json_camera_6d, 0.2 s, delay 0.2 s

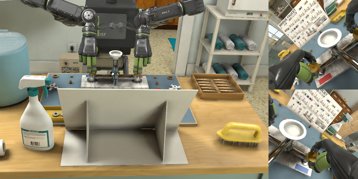R -187 -94 1422, -6 86 51, 4 51 -86, 31, tips 14 24 124, 24 70 125, 6 69 125, -10 40 62, -21 40 55. L 15 -92 1445, -6 86 51, -4 -51 86, 30, tips 17 -24 124, 25 -69 125, 7 -70 125, -10 -40 61, -21 -40 55. Base. Camera 744, 7 -86 -50
{"right": {"position": [-0.187, -0.094, 1.422], "rotation": [0.998, 0.031, 0.061, 0.037, 0.508, -0.861], "gripper": 0.031, "thumb": [0.014, 0.024, 0.124], "index": [0.024, 0.070, 0.125], "middle": [0.006, 0.069, 0.125], "ring": [-0.010, 0.040, 0.062], "little": [-0.021, 0.040, 0.055]}, "left": {"position": [0.015, -0.092, 1.445], "rotation": [-0.997, -0.033, -0.064, -0.038, -0.511, 0.858], "gripper": 0.030, "thumb": [0.017, -0.024, 0.124], "index": [0.025, -0.069, 0.125], "middle": [0.007, -0.070, 0.125], "ring": [-0.010, -0.040, 0.061], "little": [-0.021, -0.040, 0.055]}, "base": [0.000, 0.000, 0.000]}

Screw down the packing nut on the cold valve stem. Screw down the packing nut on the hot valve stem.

{"right": {"position": [-0.185, -0.094, 1.420], "rotation": [0.784, 0.349, -0.514, -0.618, 0.360, -0.699], "gripper": 0.015, "thumb": [0.019, 0.057, 0.112], "index": [0.022, 0.053, 0.120], "middle": [0.006, 0.053, 0.119], "ring": [-0.010, 0.041, 0.057], "little": [-0.021, 0.040, 0.052]}, "left": {"position": [0.017, -0.092, 1.443], "rotation": [-0.781, -0.357, 0.512, 0.621, -0.355, 0.699], "gripper": 0.016, "thumb": [0.018, -0.057, 0.112], "index": [0.022, -0.052, 0.120], "middle": [0.006, -0.053, 0.119], "ring": [-0.010, -0.041, 0.057], "little": [-0.021, -0.041, 0.052]}, "base": [0.000, 0.000, 0.000]}
